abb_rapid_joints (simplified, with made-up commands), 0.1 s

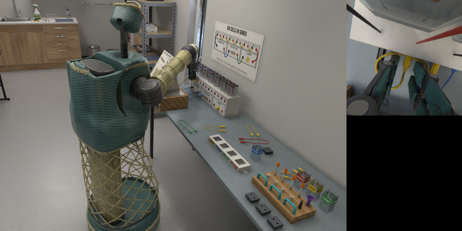R joints 107 -18 41 40 -40 -71 63, 929 247 155, 8 -3 -100, -35 -94 0, 28. Torso joints 629. Base. Camera -785 -1295 957, 62 63 -46, 73 -68 5
MoveAbsJ [107.1,-17.6,41.2,40.0,-40.3,-71.0,63.4], v10, fine, tool0;
g_MoveTo 28.4;
Set_torso [628.7];
Set_base [0.0,0.0,0.0];

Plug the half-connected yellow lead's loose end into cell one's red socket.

MoveAbsJ [108.5,-17.3,41.3,41.5,-40.0,-70.9,63.8], v60, fine, tool0;
Set_base [0.1,0.0,0.0];
